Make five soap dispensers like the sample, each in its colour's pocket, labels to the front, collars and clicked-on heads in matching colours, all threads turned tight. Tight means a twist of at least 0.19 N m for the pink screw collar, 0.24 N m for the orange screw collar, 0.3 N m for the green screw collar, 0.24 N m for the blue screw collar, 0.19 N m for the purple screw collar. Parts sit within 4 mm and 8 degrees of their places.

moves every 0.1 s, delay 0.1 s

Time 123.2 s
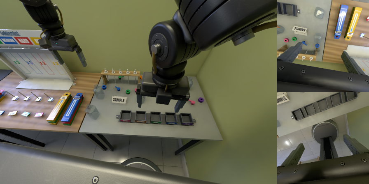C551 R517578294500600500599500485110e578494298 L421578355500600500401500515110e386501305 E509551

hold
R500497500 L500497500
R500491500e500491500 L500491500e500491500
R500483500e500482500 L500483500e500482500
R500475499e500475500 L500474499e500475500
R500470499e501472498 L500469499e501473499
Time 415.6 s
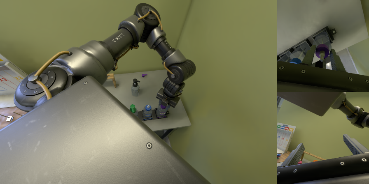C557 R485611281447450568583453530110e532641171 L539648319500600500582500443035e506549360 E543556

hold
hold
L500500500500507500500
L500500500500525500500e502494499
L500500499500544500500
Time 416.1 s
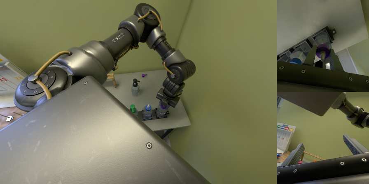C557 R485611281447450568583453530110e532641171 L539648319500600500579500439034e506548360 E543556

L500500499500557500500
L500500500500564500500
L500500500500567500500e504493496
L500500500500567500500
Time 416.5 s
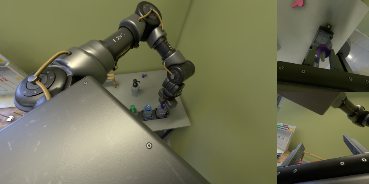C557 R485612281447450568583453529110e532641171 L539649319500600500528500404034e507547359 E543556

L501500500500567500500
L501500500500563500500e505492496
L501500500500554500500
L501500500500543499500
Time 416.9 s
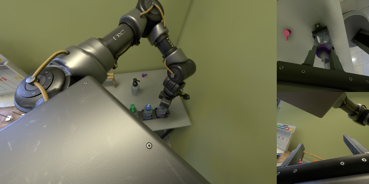C557 R485610281447450568583453530110e532641171 L539647319499600500447499415034e508543358 E543556

L501500500500530499500
L501500500500522499500
L501500500500517499500
L501500500500516499500
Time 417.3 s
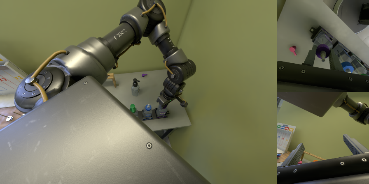C557 R485610281447450568583453530110e532641171 L539648319499600500415499447034e509542357 E543556

L501500500500516499500
L501500500500516499500e502496498
L501500500500516499500
L501500500500516499500
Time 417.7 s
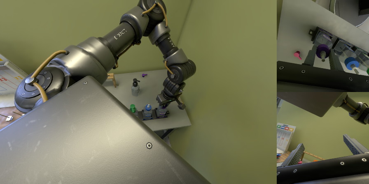C557 R485611281447450568583453530110e532641171 L539648319499600500406499467034e509541357 E543556

L501500500500516499500
L501500500500516499500
L501500500500516499500
L500500500500497500500
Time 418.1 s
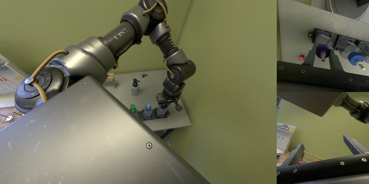C557 R485611281447450568583453530110e532641171 L539648319499600500401499486034e510540356 E543556

hold
hold
hold
hold
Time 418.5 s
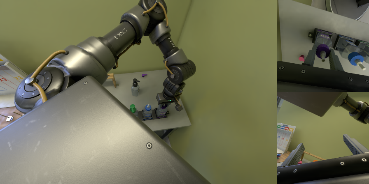C557 R485611281447450568583453530110e532641171 L539648319499600500401499484034e509541357 E543556

L500500500500500500514
hold
hold
hold
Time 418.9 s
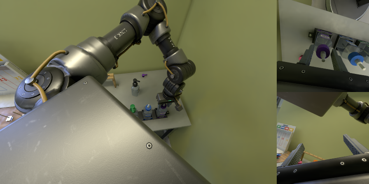C557 R485611281447450568583453530110e532641171 L539648319499600500401499484048e509541357 E543556

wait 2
L500489500
L500478501501499499497
L498467506501497499500
L495465513500493499500
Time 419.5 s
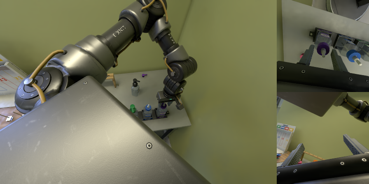C557 R485611281447450568583453530110e532641171 L539643319500600500401500483048e508538357 E543556

L491472526500487500500
L488484538500480500500e466485515
L484501550500474501500e462499519
L483513558500470500500e459510521
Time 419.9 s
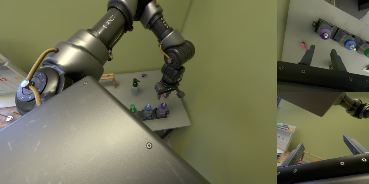C557 R485611281447450568583453530110e532641171 L536634330500600500406500465045e499529361 E543556

L481523563500467500500e457523522
L480527565500466500500e455532521
L479529565500466500500
L479530566500466500500
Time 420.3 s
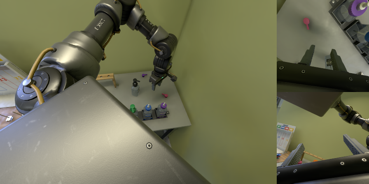C557 R485611281447450568583453530110e532641171 L529642353500600500430500429045e483536369 E543556

L480530566501466500500
L480530566501465500500
L480530566501465500500
L480529565501466500500
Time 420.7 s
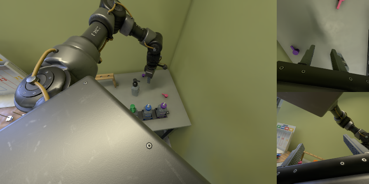C557 R485610281447450568583453530110e532641171 L521653378500600500468499405045e472547372 E543556

L480529565501466500500
L482527562501468500500
L487522549501474499500
L492515534501482499500
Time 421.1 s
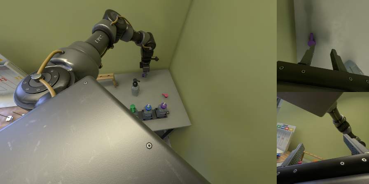C557 R485611281447450569583453530110e532641171 L513664402499600499511499401045e472558372 E543556

L497507516501491500500
L500502506
hold
hold
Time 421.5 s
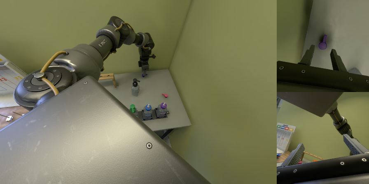C557 R485611281447450568583453530110e532641171 L511667408500600500522500403045e475563371 E543556

hold
hold
L500512500
L500523500
L500529499
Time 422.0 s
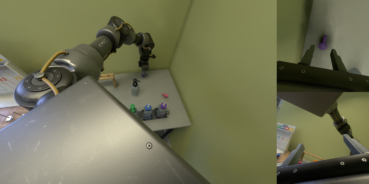C557 R485611281447450568583453530110e532641171 L511668409500600500522500402045e476564371 E543556

L501523500500500499470
L500514500
hold
hold
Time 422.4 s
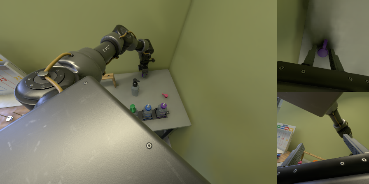C557 R485611281447450568583453530110e532641171 L511677408500600500522500402028e478571369 E543556

hold
hold
L500491499500501500500
L501479496500503501500
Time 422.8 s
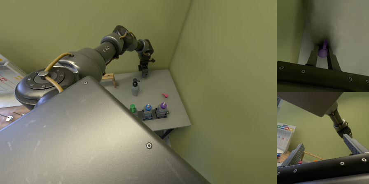C557 R485611281447450568583453530110e532641171 L511677408500600500522500402025e478571369 E543556

L504464488500508500500
L507457478500514500500e479466510
L510456467499521500500
L513461458499527501500
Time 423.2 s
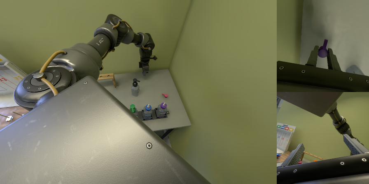C557 R485611281447450568583453530110e532641171 L513664403500600501510501400025e473562372 E543556

L516467448499533501500
L518471441500537500500
L519473437499540500500
L519474436499541500500
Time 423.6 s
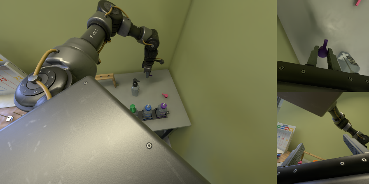C557 R485611281447450568583453530110e532641171 L519652384500600501467501406025e468550373 E543556

L520475436499541501500
L520476435500541501500e528477493
L521476435499542501500e532476491
L520476436499541500500
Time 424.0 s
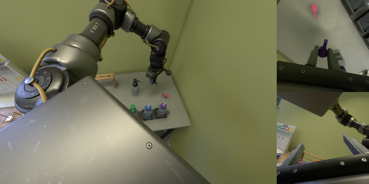C557 R485611281447450568583453530110e532641171 L526642360500600501424501435025e474542371 E543556

L520475435499541500500
L520475435500541500500
L519476437500540501500
L518478441499538501500
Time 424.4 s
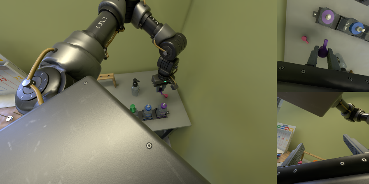C557 R485611281447450568583453530110e532641171 L534633336500600501401501483025e488533366 E543556

L514482453499530501500
L510487468499520500500
L505493485499510500500e512490490
L502498495e505496496
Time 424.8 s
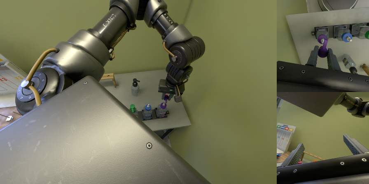C557 R485611281447449568583453529110e531641171 L539626320500600500402500519025e501528359 E543556

L500500500500501500500e501498499
hold
L500500500
L500505499
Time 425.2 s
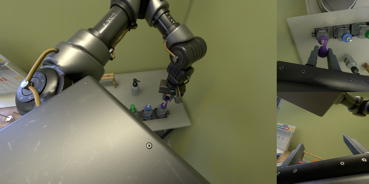C557 R485611281447450568583453530110e532641171 L539626319500600500402500521025e503526358 E543556

L500513499
L500520500
L500523500
L500521500
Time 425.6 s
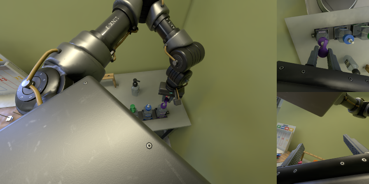C557 R485611281447450568583453530110e532641171 L539631319500600500402500521025e504530358 E543556

L500517500
L500510500
hold
hold
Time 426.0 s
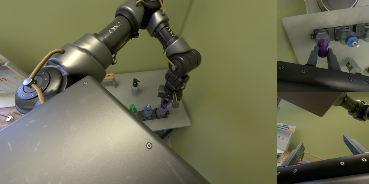C557 R485611281447450568583453529110e532641171 L539636320500600500402500521025e505535359 E543556

hold
L500505500500498500500
L500508500500497500500
L500510500500495500500
L500511500499493500500
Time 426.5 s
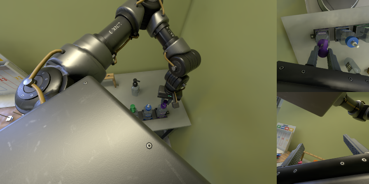C557 R485611281447450568583453529110e532641171 L539637320500600501402500519025e506536359 E543556

L500512500499491500500
L500512500499490500500
L500510500500489500500
L500509500500488500500
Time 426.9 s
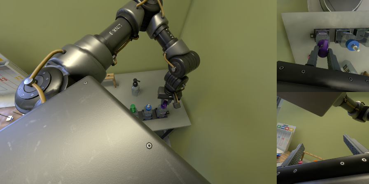C557 R485611281447450568583453529110e532641171 L539638320500600500400500510025e506537359 E543556

L500509500499487500500
L500509500499488500500
L500509501499489500500
L500509501500490501500
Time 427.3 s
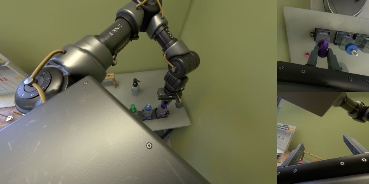C556 R485611282447450568583453529110e532641172 L539638320500600501400500495025e506538360 E543556

hold
hold
L500509501499499500500
hold
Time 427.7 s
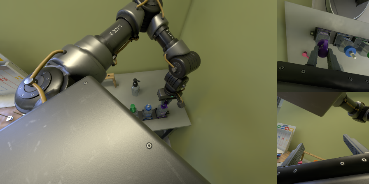C556 R485611282447450568583453529110e532641172 L539638320500600501401500487025e506538359 E543556

hold
L500506501
L500502501500499500517
hold
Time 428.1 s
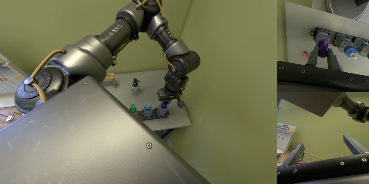C556 R485611282447450568583453529110e532641171 L539638320500600500401500486025e506538359 E543556

hold
L499501500
hold
hold
